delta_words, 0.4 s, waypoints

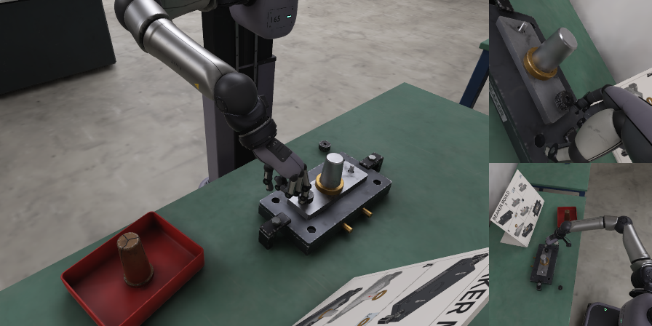R 76 447 460, 0 100 0, 85 0 -53, 33, tips 12 10 104, 11 74 105, 5 36 62, -8 34 55. Base. Camera 515, 0 64 77, 100 -1 0

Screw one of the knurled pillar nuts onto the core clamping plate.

R right 12 up 1 away 18 tipaway 0 close 4t499500500i502493501m500501499r500500499 B500500500
